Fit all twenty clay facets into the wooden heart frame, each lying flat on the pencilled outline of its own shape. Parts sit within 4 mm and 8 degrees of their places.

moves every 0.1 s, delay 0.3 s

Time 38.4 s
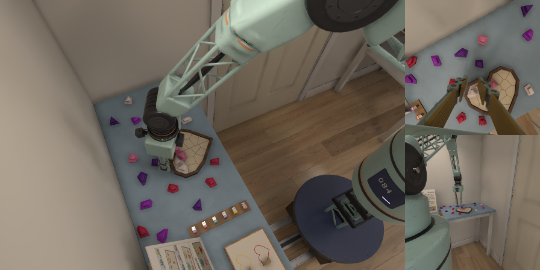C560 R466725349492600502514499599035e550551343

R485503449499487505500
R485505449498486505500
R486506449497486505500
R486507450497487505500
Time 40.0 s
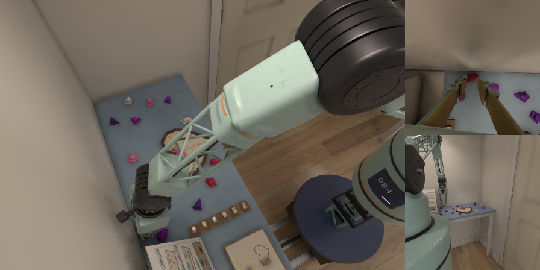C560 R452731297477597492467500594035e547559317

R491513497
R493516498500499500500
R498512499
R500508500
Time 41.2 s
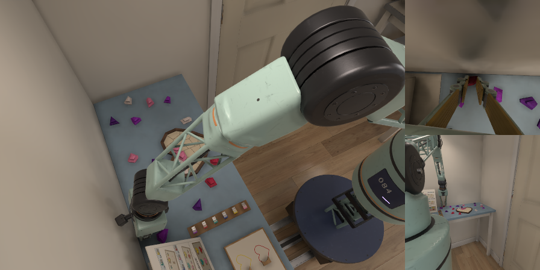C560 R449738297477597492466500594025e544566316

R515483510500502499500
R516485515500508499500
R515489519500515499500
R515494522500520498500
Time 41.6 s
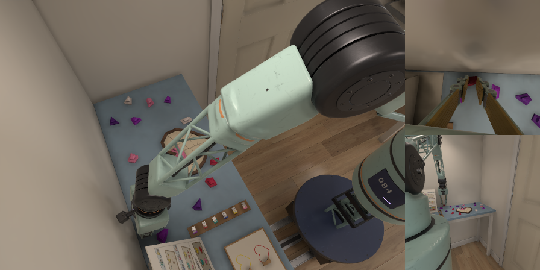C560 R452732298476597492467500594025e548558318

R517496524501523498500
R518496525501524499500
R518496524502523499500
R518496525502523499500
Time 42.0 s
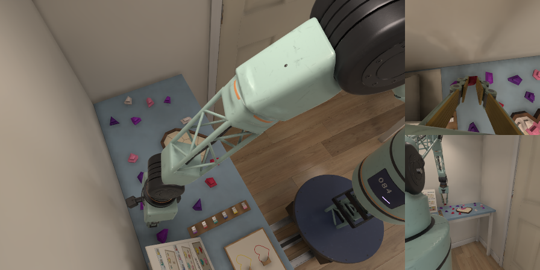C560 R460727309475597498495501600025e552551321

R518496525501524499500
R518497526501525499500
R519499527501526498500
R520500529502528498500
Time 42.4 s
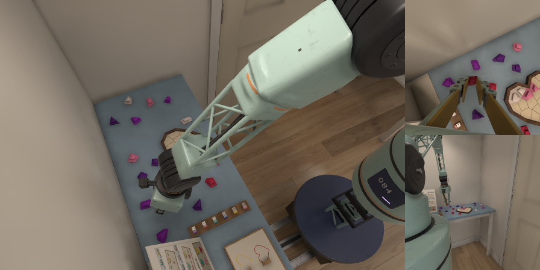C560 R468725320476597506531502595025e555546323

R522500532502530499500
R523503536501533499500
R526505540501536499500
R527507541501538499500
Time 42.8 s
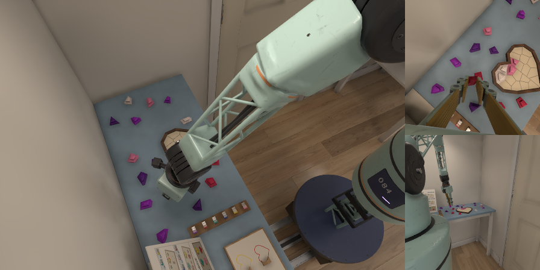C560 R476725330481597514563501578025e556543326

R526507538502536498500
R519508529502527498500
R512508518501517498500
R505509509501508499500
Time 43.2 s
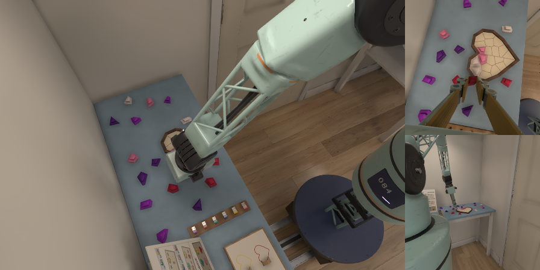C560 R489727350492597522596501528025e556544334

R501510503
R500508500
R500504499
hold
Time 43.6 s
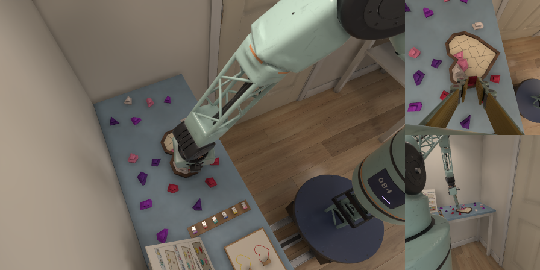C560 R492731355497597523599500512025e553547336

R500500500
hold
hold
R500505501
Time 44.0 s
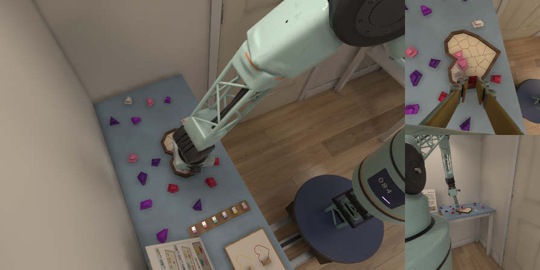C560 R492732354497597524599500513025e553548336

R500509501
R499508499
R499504497
hold
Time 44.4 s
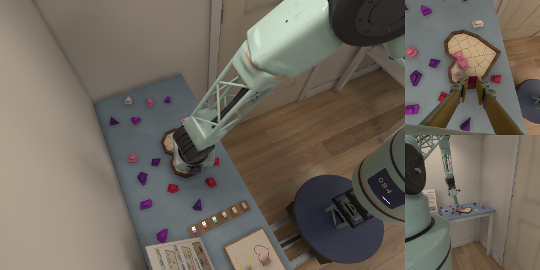C560 R492734355497597524599500512025e552549336

R500502499
hold
R500501500500499500500
hold
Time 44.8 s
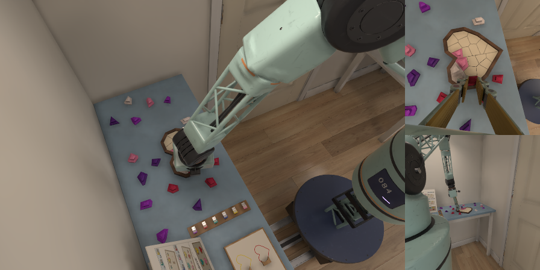C560 R492736354497597524599500512025e551550335

hold
R500501500500500500510
R500501500500500500505
hold
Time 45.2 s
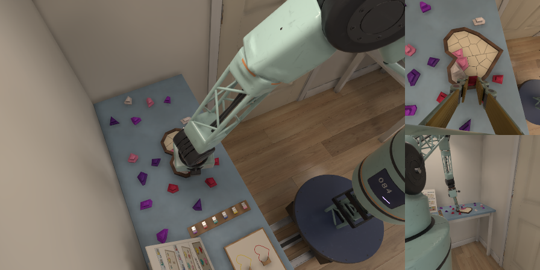C560 R492736354497597524599500513025e551550335

hold
hold
hold
R500499500
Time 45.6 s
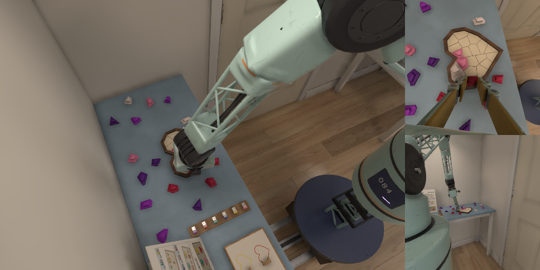C560 R492736354497597524599500513030e551550335

R500489500
R498480498
R490481492496498499500
R479489485493496498505
R470495479490494498500
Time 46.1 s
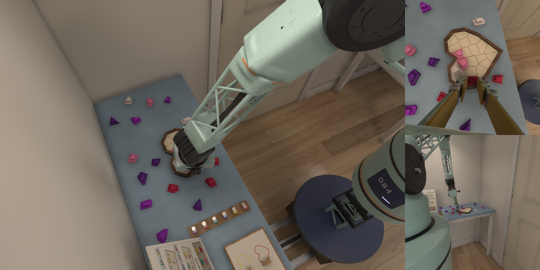C560 R491733354497597524599500513030e553547335

R464497473487493498500
R465499474487493498500
R471502479489494498500
R482505487492496499500
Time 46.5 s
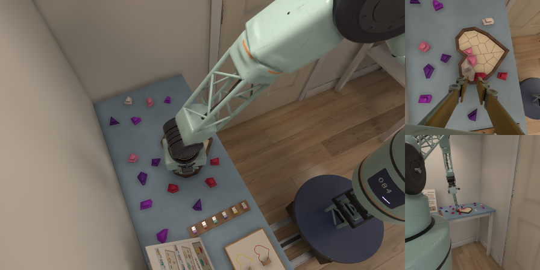C560 R479727345498599511598499521035e552549337

R491510495
R498511499
R500508501
R501503501
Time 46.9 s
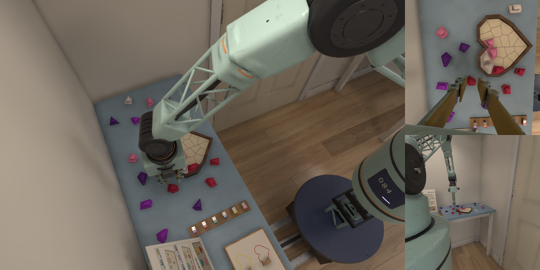C560 R471729338502600501596498527035e547556338

hold
R500500500
hold
hold
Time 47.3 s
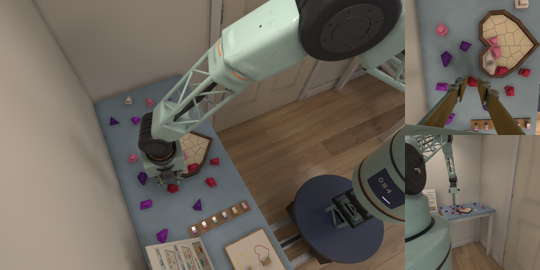C560 R471732338501600500596499527035e547557339

R502507492
R504513485
R503515488
R502512496
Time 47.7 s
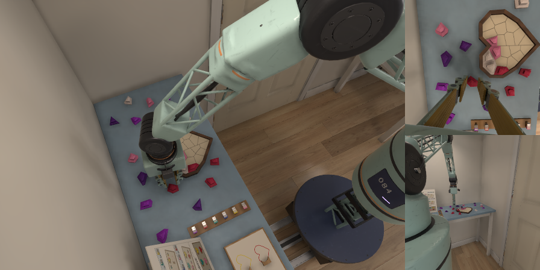C560 R472734336500600500596500527035e547557338

R501509500
R500505500500500500485
hold
hold
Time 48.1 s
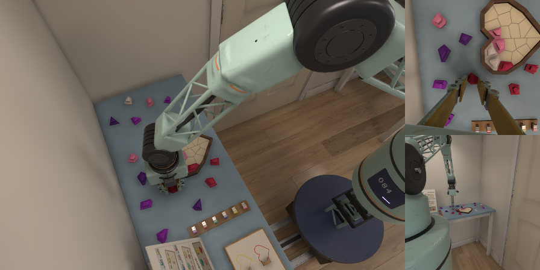C560 R472738334501600500596499527035e545561336

hold
hold
hold
R500498500500500500496
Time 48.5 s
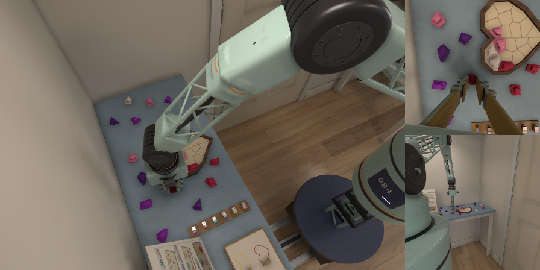C560 R472738334500600500596499527024e545561336

R500488500
R500478500500498500500
R502477502500491500500
R503483505500482500500
R504491508500473499500
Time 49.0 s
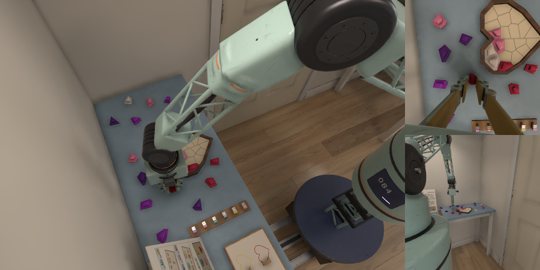C560 R472733334500600500596500529024e547557336

R505497510500466499500
R505501511500463499500
R506500512500462500500
R506499511500462500500
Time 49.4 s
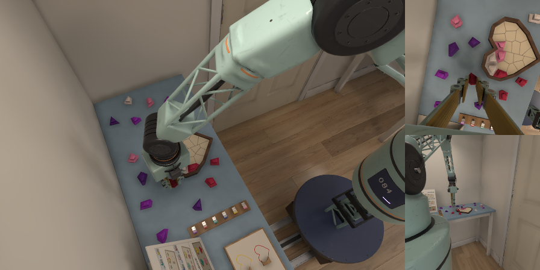C560 R474729337500600500577500563024e549553338

R506499511500462500500
R506500511501463499500
R506501511501463499500
R506500511500462499500
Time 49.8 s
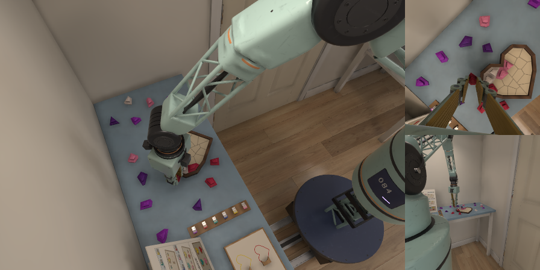C560 R476728342499600500529500596024e550551341

R506499511500462500500
R506500511500462500500
R506500510500462500500
R506500511500462500500
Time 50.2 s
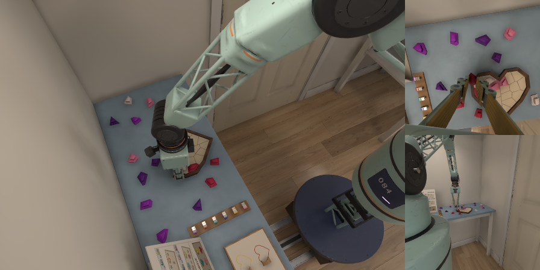C560 R479728347500600500471500596024e551550345

R506499511501462500500
R505499511501463500500
R505499511500462499500
R506500511500462499500
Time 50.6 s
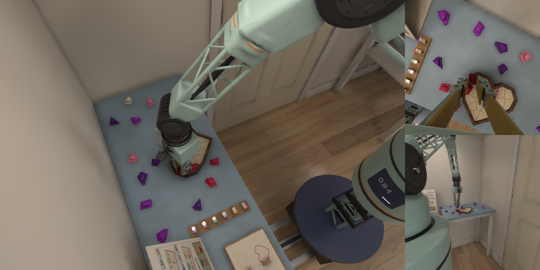C560 R482728353499600500418499557024e552549348

R506501511500462500500
R506501511500462500500
R506500511500462500500
R506500510500462500500
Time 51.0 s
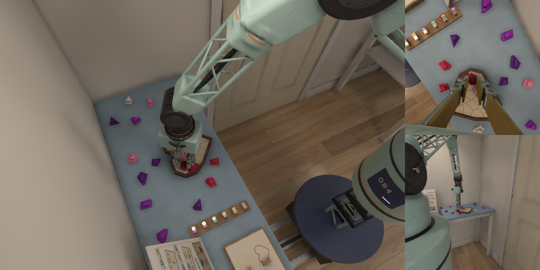C560 R484728357500600500400500509024e553548351

R506500511501462500500
R505501511501464500500
R505502508500472499500
R503504505500482499500
